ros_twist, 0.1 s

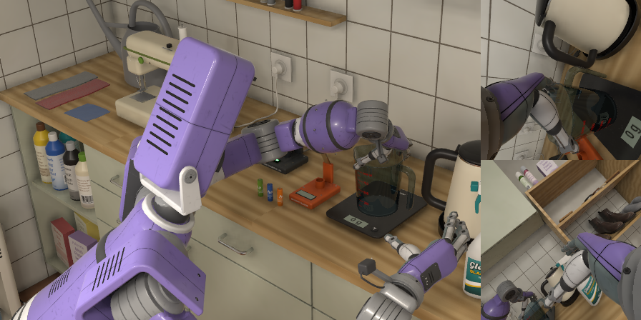R 555 -63 288, 1 100 -6, 95 1 30, 96, tips 15 -12 123, 21 106 124, 4 106 125, -13 107 122. L 561 426 152, -29 48 -83, -90 -43 6, 96, tips 15 19 119, 21 -113 120, 4 -110 122, -12 -107 122. Camera 288 -1173 1060, -3 87 -48, 100 1 -6

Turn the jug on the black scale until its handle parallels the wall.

right_twist: {linear: {x: 0.000, y: 0.000, z: 0.000}, angular: {x: 0.00, y: 0.00, z: 0.00}}
right_gripper: {position: 0.096}
right_thumb: {thumb_x: 0.000, thumb_y: 0.000, thumb_z: 0.000}
right_index: {index_x: 0.000, index_y: 0.000, index_z: 0.000}
right_middle: {middle_x: 0.000, middle_y: 0.000, middle_z: 0.000}
right_ring: {ring_x: 0.000, ring_y: 0.000, ring_z: 0.000}
left_twist: {linear: {x: 0.002, y: -0.002, z: -0.010}, angular: {x: 0.00, y: 0.00, z: 0.00}}
left_gripper: {position: 0.096}
left_thumb: {thumb_x: -0.010, thumb_y: 0.013, thumb_z: -0.001}
left_index: {index_x: 0.000, index_y: 0.000, index_z: 0.000}
left_middle: {middle_x: 0.000, middle_y: 0.000, middle_z: 0.000}
left_ring: {ring_x: 0.000, ring_y: 0.000, ring_z: 0.000}
